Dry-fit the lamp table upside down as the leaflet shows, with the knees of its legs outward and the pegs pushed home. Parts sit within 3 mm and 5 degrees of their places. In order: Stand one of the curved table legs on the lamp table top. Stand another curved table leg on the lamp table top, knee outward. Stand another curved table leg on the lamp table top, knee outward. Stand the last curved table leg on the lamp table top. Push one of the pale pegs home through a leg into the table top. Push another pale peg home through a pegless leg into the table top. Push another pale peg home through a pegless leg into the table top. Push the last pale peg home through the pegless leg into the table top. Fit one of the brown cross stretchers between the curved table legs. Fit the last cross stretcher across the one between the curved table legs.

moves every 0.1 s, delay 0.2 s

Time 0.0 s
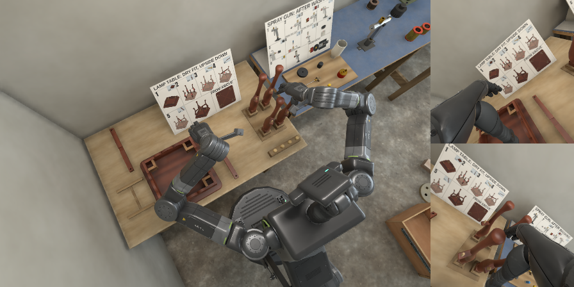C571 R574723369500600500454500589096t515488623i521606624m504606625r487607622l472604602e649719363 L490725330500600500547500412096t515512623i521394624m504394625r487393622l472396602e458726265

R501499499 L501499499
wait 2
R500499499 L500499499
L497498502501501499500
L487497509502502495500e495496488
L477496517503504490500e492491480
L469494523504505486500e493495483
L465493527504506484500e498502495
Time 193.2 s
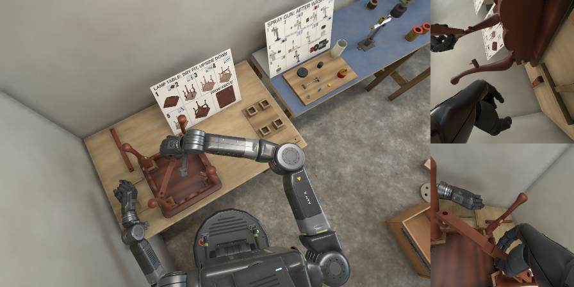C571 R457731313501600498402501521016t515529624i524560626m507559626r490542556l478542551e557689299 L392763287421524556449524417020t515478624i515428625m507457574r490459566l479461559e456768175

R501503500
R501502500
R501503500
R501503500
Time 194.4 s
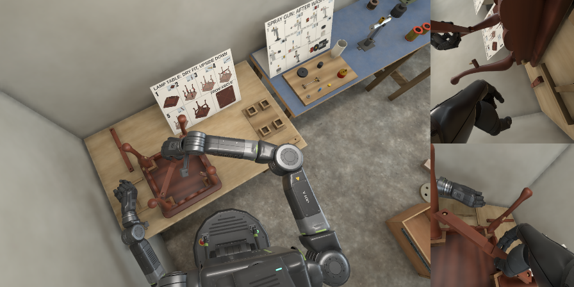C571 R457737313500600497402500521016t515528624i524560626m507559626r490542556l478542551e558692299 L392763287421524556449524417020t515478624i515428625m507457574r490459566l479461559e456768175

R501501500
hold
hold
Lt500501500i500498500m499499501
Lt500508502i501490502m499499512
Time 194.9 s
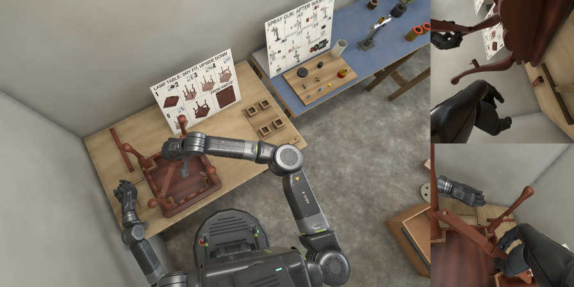C571 R457738313500600497402500521016t515528624i524560626m507559626r490542556l478542551e558693299 L392763287421524556449524417020t515478624i515428625m507457574r490459566l479461559e456768175

Lt500521502i501479502m498485535
Lt500529499i505473499m498463546
Lt500525497i508478497m499442537
Lt500515497i507487497m502453516
Lm502472502
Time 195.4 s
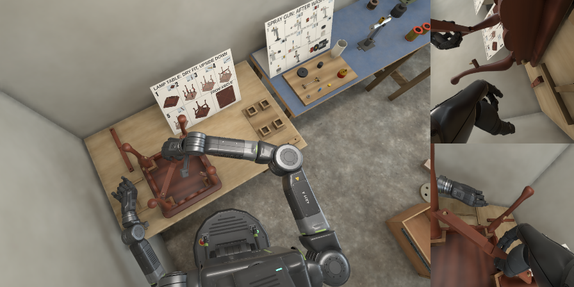C571 R457738313500600497402500521016t515528624i524560626m507559626r490542556l478542551e558693299 L392763287421524556449524417069t515502626i518403626m504433618r490459566l479461559e456768175

hold
hold
Rt502515496i499492497m499492497
Rt501500500i500499500m500499500
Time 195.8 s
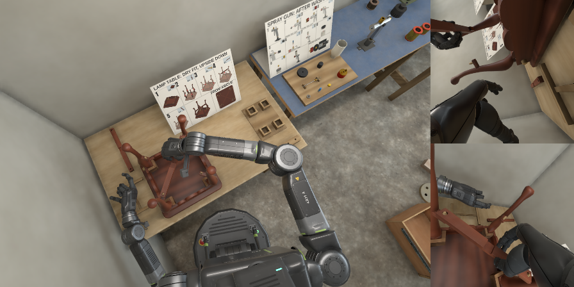C571 R457738313500600497402500521016t515528624i524560626m507559626r490542556l478542551e558693299 L392763287421524556449524417096t515512623i523394624m506394625r490459566l479461559e456768175

Rt500499500i500501500m500501500
Rt500499500i500502500m500502500
Rt500499500i500503500m500503500
R501500499t500498500i500503500m500503500
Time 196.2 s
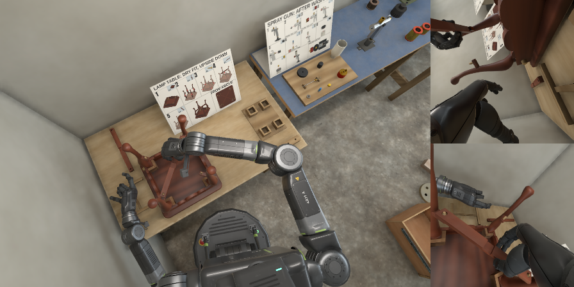C571 R457738313500600497402500521020t515526625i524562626m507561626r490542556l478542551e558693299 L392763287421524556449524417096t515512623i523394624m506394625r490459566l479461559e456768175

Rt500493500i500509500m500510500r500500503l500499503
R501499500t500492499i500511499m500512499r500499503
Rt500495500r500498507l501498506
Rt500499500i500504500r500499505l500499503
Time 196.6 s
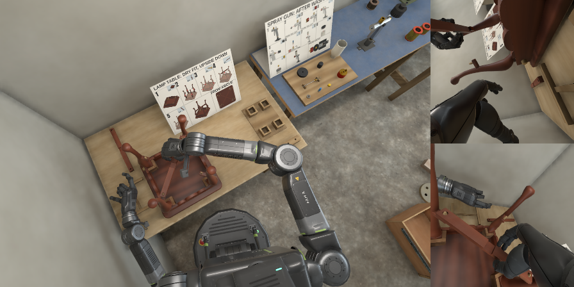C571 R457738313500600497402500521035t515520625i524570626m507570626r490542558l478541553e558693299 L392763287421524556449524417096t515512623i523394624m506394625r490459566l479461559e456768175

Rt500501500
Rr500500502l500500502
R501493500r500500502 L499501507497501499500t500495501i500509501m500506500
R501484500m499500500 L495506519493503497500t500490501i500515501m500511500
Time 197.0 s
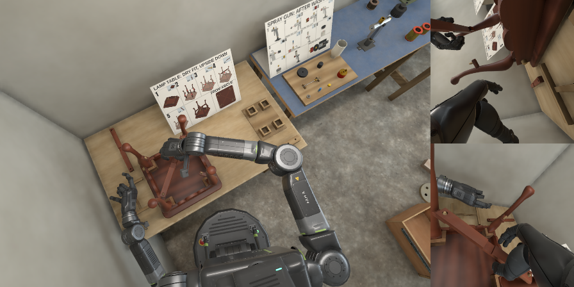C571 R457738313500600497402500521040t515519624i524574626m507574625r490540563l478540556e558693299 L392763287421524556449524417096t515512623i523394624m506394625r490459566l479461559e456768175

R502476500499501502500r500500502l501500502 L491510531489505495500t500487501i500514501m500512500
R504472499496503505500 L489511539486506493500t500487500i500512500m500512500
R508471499493506508500e517492504 L489508543485506492500t500488500i500512500m500512500e469498552
R513471498491508510500e525494506 L489502544485506492500t500488500i500511500m500512500e468493555
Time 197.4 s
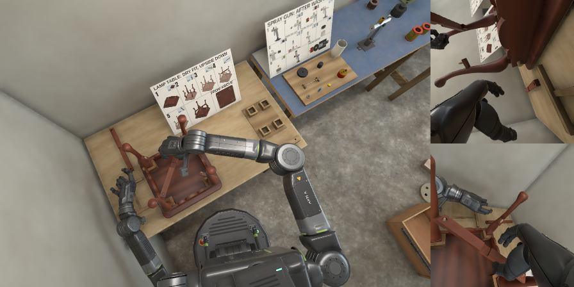C571 R457730313496600495403498523040t515519624i524574626m506574625r490540566l479539559e559690299 L389768299427538556445515418074t515498624i523411626m506407625r490459566l479461559e448770189

R517470495490508512500 L491497543485505491500t500487500i500510500m500512500
R519470493490508513500 L495494537485505491500t500490500i500505500m500511500
R521471491490508513500 L499493529485506491500t500497500i500504500m500505500
R521471490490508513500 L503494521484506492500t500498500m500503500
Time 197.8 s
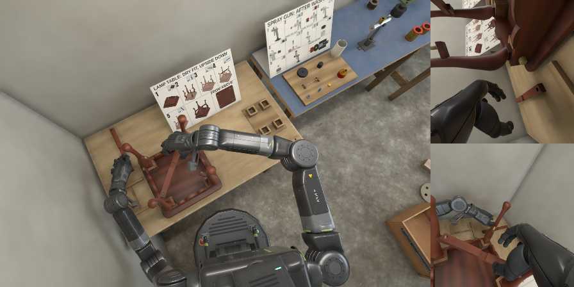C571 R462717311478596483408485536040t515519624i524574626m506574625r490540566l479540559e572689302 L385769317437559550440504420045t515483624i523424626m506423625r490459566l479461559e435765212

R520471489490508513500 L506497516483506494500i500503500
R520472489491508512500 L507500515483505495500t501492499i500505499m500504499r500500498l500500499
R519473488490508512500e529500498 L505503516483505495500t500499500i500501500m500501500r500501500l500500501
R517474488490508513500 L504507517483505496500i500498500
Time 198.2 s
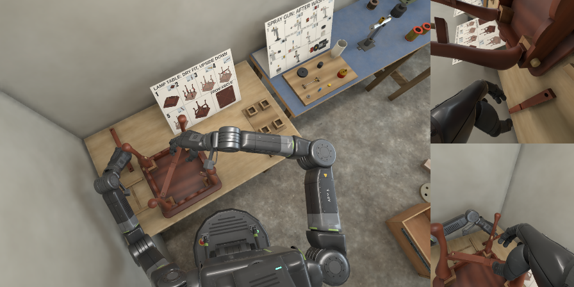C571 R470705306458587474417474550040t515519624i524574626m506574625r490540566l479540559e586691302 L387769325447576538433491426038t515480624i523428625m506426625r490459566l479461559e425755226

R516475488490507513500 L502510515483505495500r500500501l500500501
R516476488489507512500 L500511512484505493500t500501500
R516475489489507512500 L498508503486505491500
R515475489489507512500 L498505491489506488500
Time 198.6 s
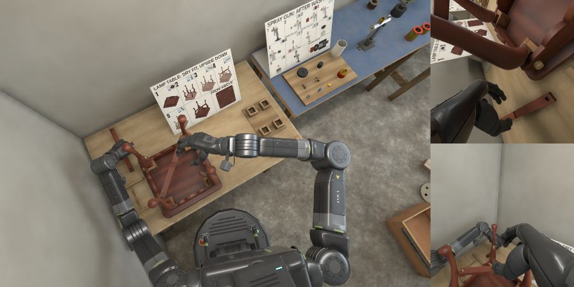C571 R476693301439573468429469564040t515519624i524574626m506574625r490540566l479540559e597692301 L387774331456588521427479435039t515481624i523426625m506426625r490460566l478461560e422744241

R516476489489508512500 L498503482492506485500
R518475489489508512500 L498503479495506483500
R520474491489507512500 L498508482496506485500
R521474493489507512500 L499515489497504489500
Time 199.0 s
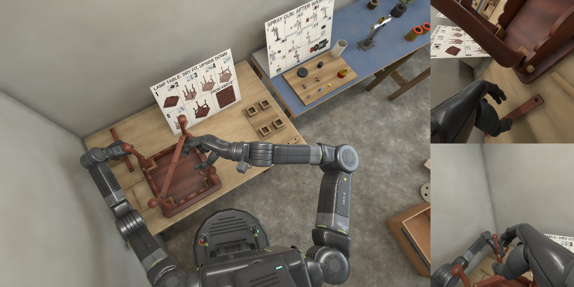C571 R482682297423555466444468576040t515519624i524574626m506574625r490540566l479540559e605695299 L387777325477597511418487445039t515481624i523426625m506426625r490460566l478461560e418736246

R523473495489508512500 L500515495498502494500
R524472495489508512500e516506494 L501507498
R524473495490507512500 L501500499
R523475495491507511500 L501499499500500500500
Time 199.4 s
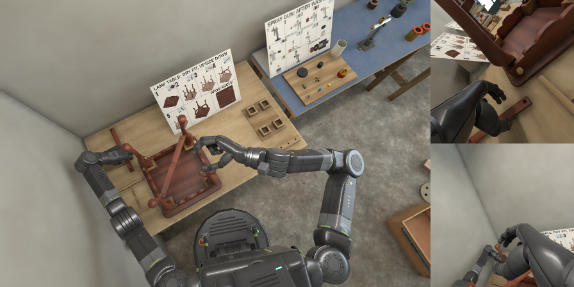C571 R491670295412535469459473587040t515519624i524574626m506574625r490540566l479540559e612699296 L387783322489599509414495449039t515481624i523426625m506426625r490460566l478461560e417732249

R517482496494505508500
R508491498497502504500
hold
hold
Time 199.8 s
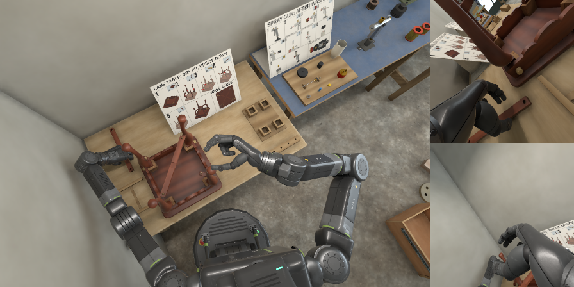C571 R497662294406521473468477592040t515519624i524574626m506574625r490540566l479540559e615701294 L387783322489599509414495449039t515481624i523426625m506426625r490460566l478461560e417731249

hold
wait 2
R502499498 L502497498
R502499498 L502497498
R502499498 L502497498
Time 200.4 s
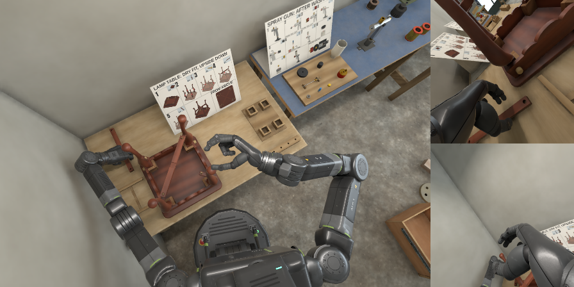C571 R497662294406521473468477592040t515519624i524574626m506574625r490540566l479540559e615701294 L387783322489599509414495449039t515481624i523426625m506426625r490460566l478461560e417732249

hold
hold
L500509499
L499519500
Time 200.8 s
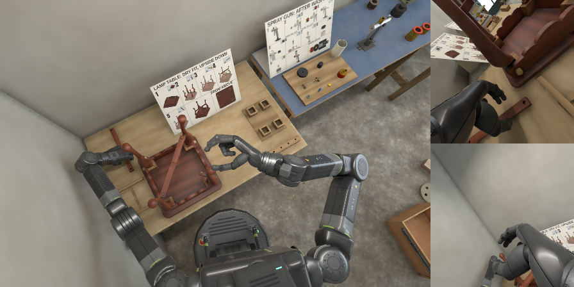C571 R497662294406521473468477592040t515519624i524574626m506574625r490540566l479540559e616701294 L387783321489599509414495449039t515481624i523426625m506426625r490460566l478461560e417732248

L500521500
L501515500t500497500i500503500m500503500
L501508500t500491500i500508500m500508500
L501502499t500488500i500512500m500512500
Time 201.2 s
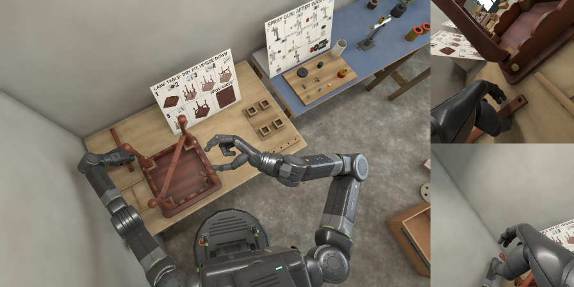C571 R497662294406521473468477592040t515519624i524574626m506574625r490540566l479540559e616701294 L387790322489599509414495449039t515480624i523426625m506427625r490460566l478461560e418731250

Lt500489500i500512500m500512500
L501499499t500492500m500505500
Lt501493498i500502499m500502498r500500499l500500499
Lt502482494i499506497m500507496r500500497l501500497
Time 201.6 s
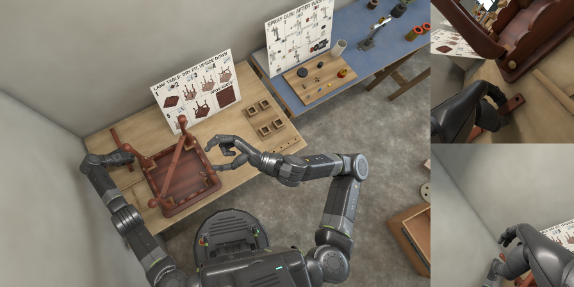C571 R497662294406521473468477592040t515519624i524574626m506574625r490540566l479540559e616701294 L387792322489599509414495449019t515471625i524437626m506437626r490460566l478461560e418730250

L501495499t503473489i498511495m500512494
L501488499r500500497l501499497
L501483499t502474489i498515495m499515493r500500497l501500498
L501479500501500500500t502474490m499515494l500500498
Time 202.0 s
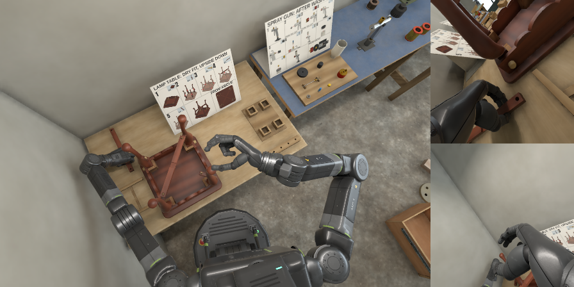C571 R497662294406521473468477592040t515519624i524574626m506574625r490540566l479540559e615701294 L387791322489599509414495449016t516468624i524437625m507437625r490460563l479461557e418731250

L501476499r500500497l500500498
L501475499
L501483499t503473489r500499497l500499498
hold
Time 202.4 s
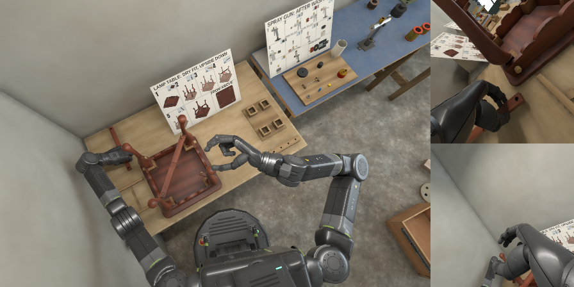C571 R497662294406521473468477592040t515519624i524574626m506574625r490540566l479540559e616701294 L387782322489599510414495449016t515469624i524438625m507437626r490460560l479460554e417732248

L501498499r500499498l500499498
hold
R502499500 L501496500
R505502508500501501500 L502484501502498503500m498515493r500499499l500499499
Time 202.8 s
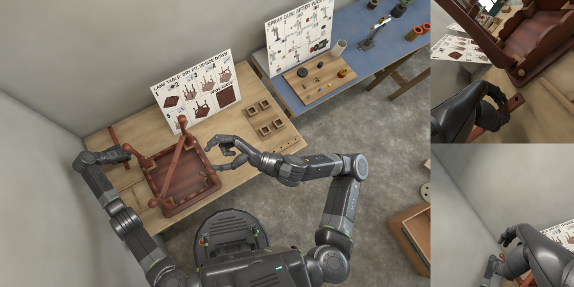C571 R497662294406521473468477592040t515519624i524574626m506574625r490540566l479540559e616701294 L387779322489599510414495449016t515469624i524438625m507437626r490459557l478459552e416732248

R508506517500502502500 L502469502504495505500
R510509523500502502500 L503457503506493507500
R511509525501502502500 L504450504507492509500r499499499e502509493
R510509523501502502500 L504447504508492510500e502505497
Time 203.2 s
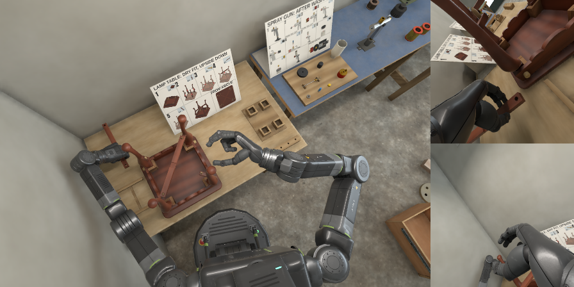C571 R499665300405519475470476592040t515519624i524574626m506574625r490540566l479540559e619704292 L387768323482597514418493443016t515469624i524437625m506437626r490458556l478458551e416735245

R508507519500502502500 L504445504508492509500
R505504510 L504446503507491509500
R502501503500501501500 L505445503507491509500
L506446503507492509500
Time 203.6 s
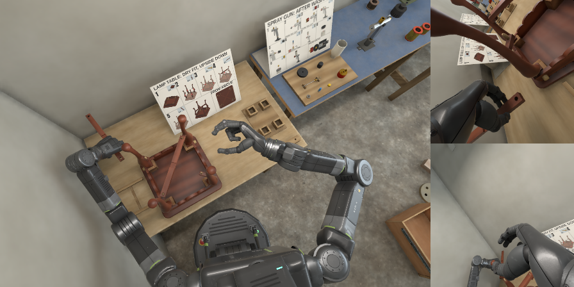C571 R502668309404517477473475593040t515519624i524574626m506574625r490540566l479540559e622707290 L388745325466592521428489432016t515469624i524437625m506437625r490457556l478458551e416736244

L507445502507493508500
L509446499507494507500
L511446496508495505500e501486512
L514447492510497502500
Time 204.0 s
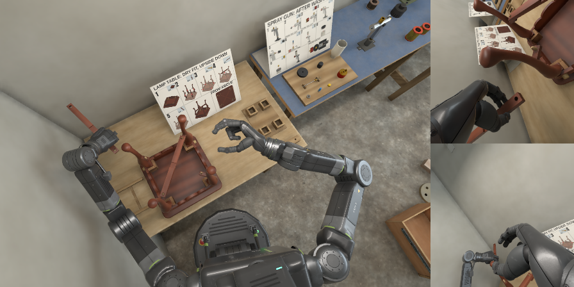C571 R502668309404517477474475593040t515519624i524574626m506574625r490540566l479540559e622708290 L390722326453584526437488423016t515469624i524437625m506437625r490457556l478458551e415730247

L518450487511499498500
L522457481512502494500e491494495
L525463476513506491500e483496483
L525471474512509490500e482500477
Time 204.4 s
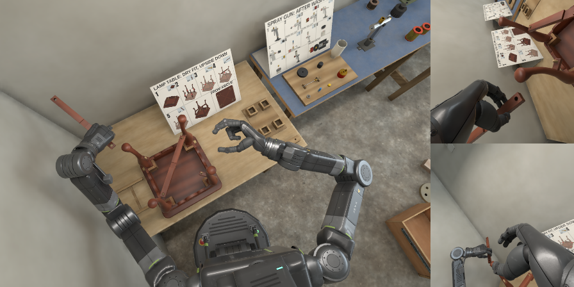C571 R502668309404517477474475593040t515519624i524574626m506574625r490540566l479540559e622708290 L397701322454580538438502421016t515469624i524437625m506437625r490457556l478458551e414726249

L526476474512510489500e485502476
L528478473511511488500e490505480
L528479473511512489500e493506483
L529478473510513489500e495505486
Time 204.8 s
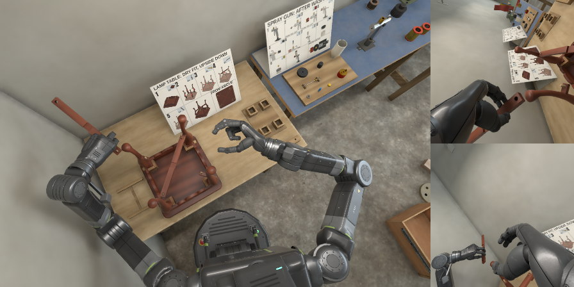C571 R502668309404517477474475593040t515519624i524574626m506574625r490540566l479540559e622708290 L409690311473577558430526433016t515469624i524437625m506437625r490457556l478458551e408727240

L531476472510513489500
L533474471509513489500
L534473471507514490500
L535472471505515490500e496493501
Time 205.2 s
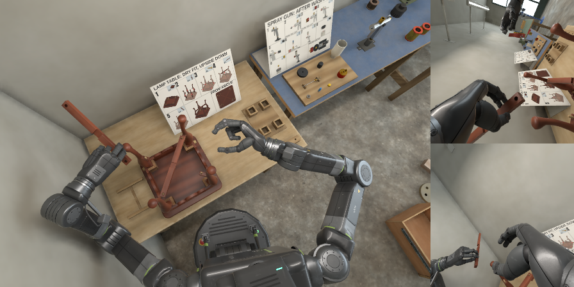C571 R502668309404517477474475593040t515519624i524574626m506574625r490540566l479540559e622708290 L423680300497570571425546452016t515469624i524437625m506437625r490457556l478458551e408729238

L536471472503516490500e493488500
L536471472499516491500e496483508
L536470474495516492500
L535472478491516493500
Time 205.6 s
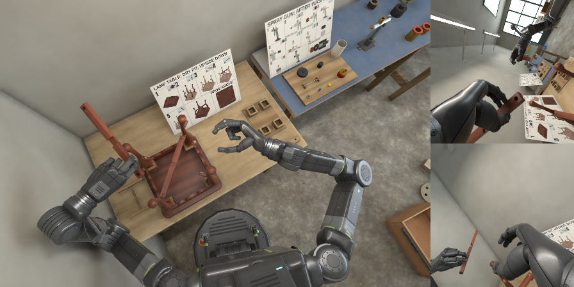C571 R502668309404517477474475593040t515519624i524574626m506574625r490540566l479540559e622708290 L439668288522566572424558470016t516469624i524437625m506438625r490457556l478458551e406724240

L533474482488514495500
L530476486486511496500
L527478489484509496500
L524480493483506496500
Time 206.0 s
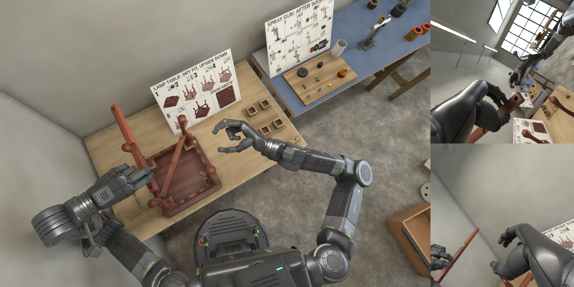C571 R502668309404517477474475593040t515519624i524574626m506574625r490540566l479540559e622708290 L453657279540574554423559476016t516469624i524437625m505438625r490457556l478458551e405710246

L521483496483503496500
L519485499482501495500
L516487501482499495500
L513489503483497495500
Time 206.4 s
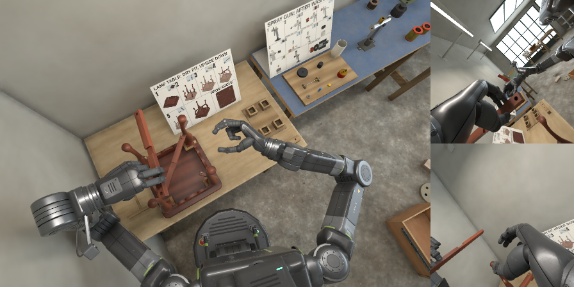C571 R502668309404517477474475593040t515519624i524574626m506574625r490540566l479540559e622708290 L462650277547583530425556465016t516469624i524437625m505438625r490457556l478458551e406699251

L511491504484496494500
L510492505484495493500
L510492505484494492500
L509493506485493491500
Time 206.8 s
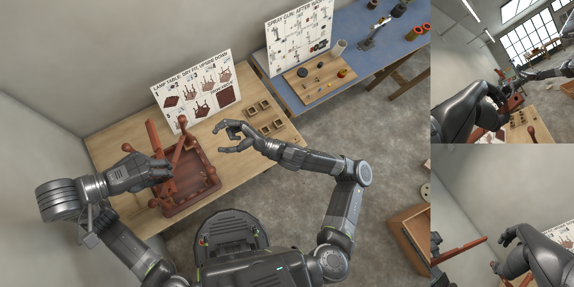C571 R502668309404517477474475593040t515519624i524574626m506574625r490540566l479540559e622708290 L467647278554584511432550447016t516469624i524437625m505438625r490457556l478458551e408694253

L507494507486492491500
L506495507487492490500
L506495506487492489500
L506496506488492489500
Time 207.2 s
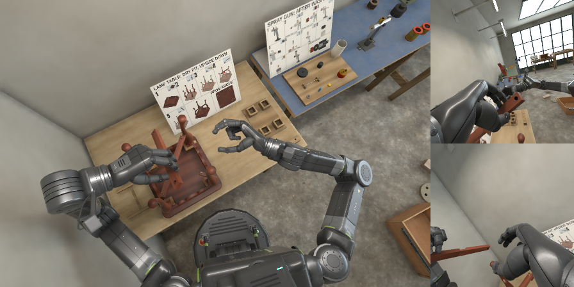C571 R502668309404517477474475593040t515519624i524574626m506574625r490540566l479540559e622708290 L471644281564577499445545429016t516469624i524437625m505438625r490457556l478458551e408693253

L505496506489491488500
L505496507489491487500
L505497506490491487500
L505497506491491487500
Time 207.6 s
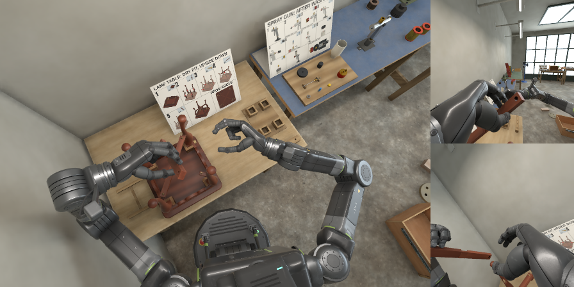C571 R502668309404517477474475593040t515519624i524574626m506574625r490540566l479540559e622708290 L474642284577563495463539416016t516469624i524437625m505438625r490457556l478458551e406696251

L505497506492491486500
L504497506493491485500e498514495
L504498506494491485500
L505498506495491485500
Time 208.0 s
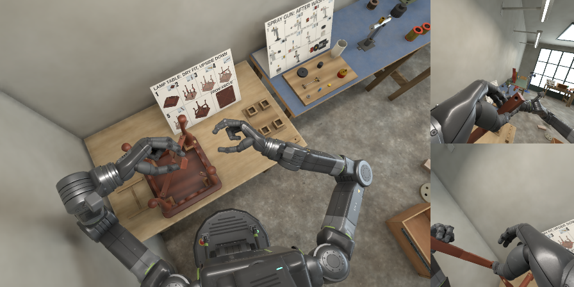C571 R502668309404517477474475593040t515519624i524574626m506574625r490540566l479540559e622708290 L476641287589545500483534407016t516469624i524437625m505438625r490457556l478458551e405701249

L505498506495490485500
L505498506496490485500
L505498506497490484500
L505498506498490484500
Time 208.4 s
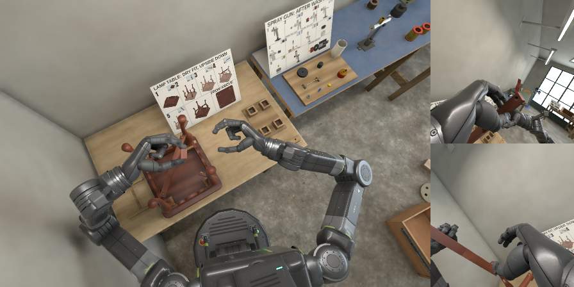C571 R502668309404517477474475593040t515519624i524574626m506574625r490540566l479540559e622708290 L478640291596524511504528404016t516469624i524437625m505438625r490457556l478458551e404707245

L505499505499491485500
L503499503500495491500
hold
hold
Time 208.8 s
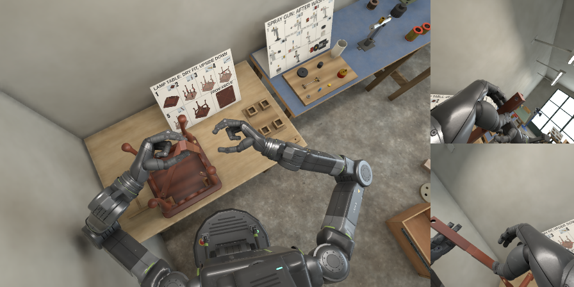C571 R502668309404517477474475593040t515519624i524574626m506574625r490540566l479540559e622708290 L479639294597505522520524405016t516469624i524437625m505438625r490457556l478458551e404712243

hold
hold
hold
L501499498
R500499499
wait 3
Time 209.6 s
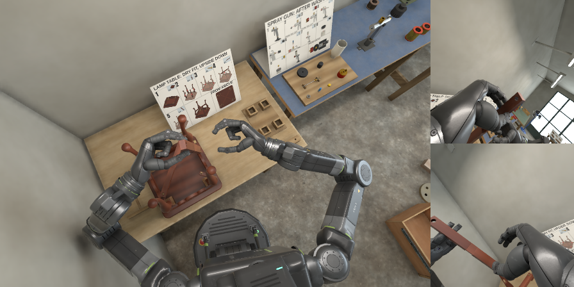C571 R502668309404517477474475593040t515519624i524574626m506574625r490540566l479540559e621708290 L479639294597505522520524405016t516469624i524437625m505438625r490457556l478458551e404712243

R489502494498500501500
R477506490497500502500e475511510
R470507489497500502500 L500500499
R471506490497500501500
R476504491
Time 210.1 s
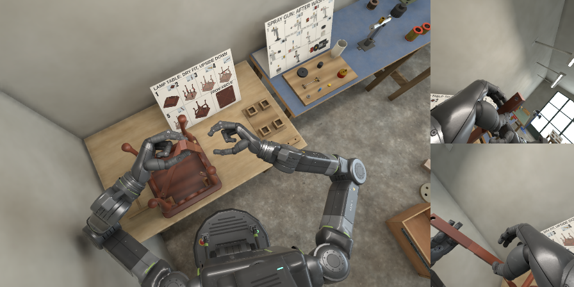C571 R496670306404515477474477594040t515519624i524574626m506574625r490540566l479540559e613711294 L479639294597505522520524405016t516469624i524437625m505438625r490457556l478458551e404712243

R484502494
R492500496
hold
hold
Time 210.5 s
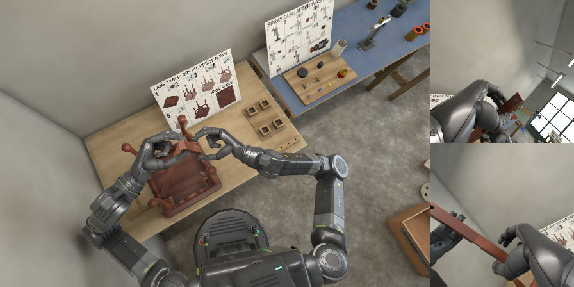C571 R486672304404513476474479594040t515519624i524574626m506574625r490540566l479540559e603715296 L479639294597505522520524405016t516469624i524437625m505438625r490457556l478458551e403712243

Rt500503500i500497500m500498500
Rt500505500i500494500m500495500
hold
Rt500504500i500494500m500495500
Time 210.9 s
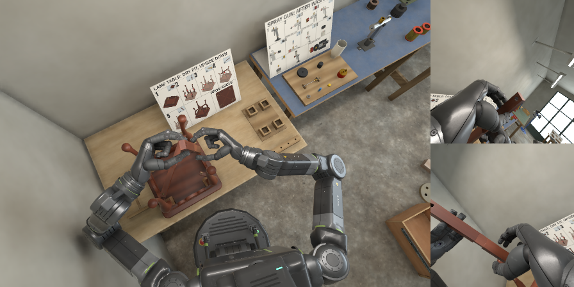C571 R486672303404513477474479594035t515522624i524571626m506572625r490540566l479540559e603715296 L479639294597505522520524405016t516469624i524437625m505438625r490457556l478458551e403712243

Rt500504500i500494500m500495500
Ri500494500
Rt500504500i500494500m500495500
Rt500504500i500494500m500495500
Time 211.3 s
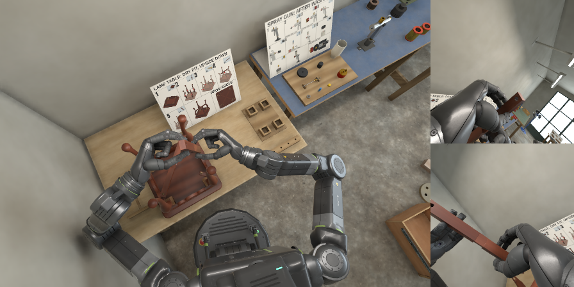C571 R486672303404513477474479594023t515526624i524564626m506566625r490540566l479540559e603715296 L479639294597505522520524405016t516469624i524437625m505438625r490457556l478458551e403712243

Rt500499500i500499499m500495500
Rt500499500m500495500
Rm500498500
Rt501513497i499493499m500497498r500500499l500500499
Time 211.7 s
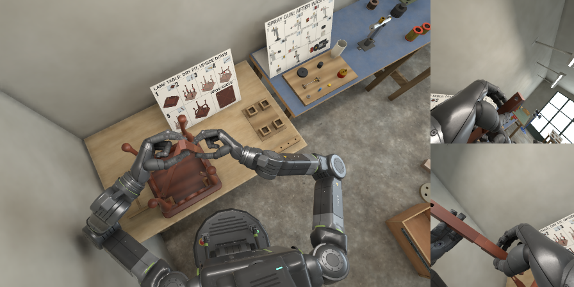C571 R486672304404513477474479594021t515526625i524562625m506561625r490540566l479540559e603715296 L479639294597505522520524405016t516469624i524437625m505438625r490457556l478458551e403712243

Rt502524493i498488497m500493496r500500497l500500497 Lt501474490i497515495m500515493
Rt503531489i497484495m500488494 Lt501480493i497512496m500511495
Rt503529489r500500497l501500497 Lt500493498i499504499m500504498
Ri497484494r500500497 Lt501500500i501499500m500499500
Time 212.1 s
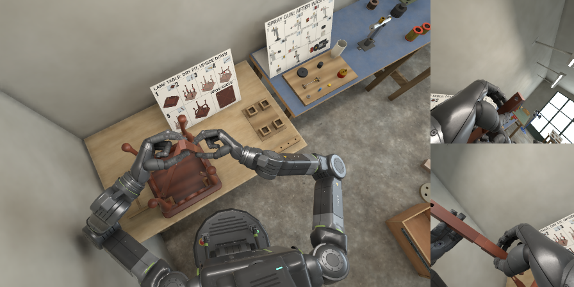C571 R486672304404513477474479594017t515529624i524560626m506561625r491540564l479540557e603715296 L479639294597505522520524405016t516469624i523437625m506438625r490457556l478458551e403712243

Rl500501498 Lt500501500i501498500m500498500
Rm498487494r500500497l500500498 Lt500501500i501498500m500498500
Lt500501500i500498500m500498500
Rr499500497l500501498 Lt500505500i500495500m500495500r500501501l500501501
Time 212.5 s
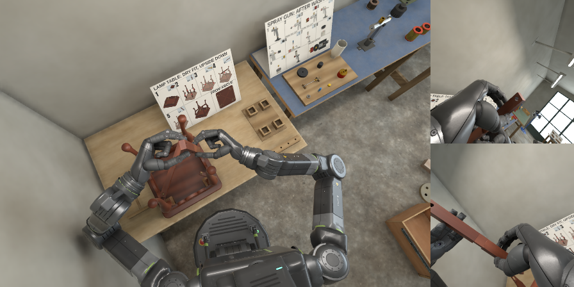C571 R486672303404513477474479594016t515529624i524560626m507561625r491540561l479540554e603715296 L479639294597505522520524405021t516472625i524435625m506436625r490457556l478458551e403712243

Lt500510500i500490500m500490500r501503503l500500503
Lt499511500i500490500m500489500r500502506l500501504
Ri497483494r500501498l500501498 Lr500501505l501502505
hold
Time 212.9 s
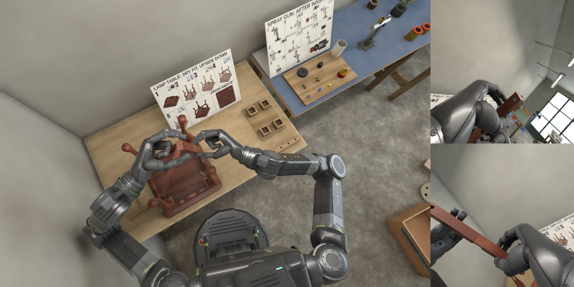C571 R486672303404513477474479594016t515529624i524560626m505561625r490540558l478541552e603715296 L479639294597505522520524405039t516480625i524426625m506426625r490460559l478458554e403712243

Lr500500502l500500502
Rt503527490i498483493m500488494r500502499 Lr500500502l500500502
Lr500500502
R503499500 Lr500500502
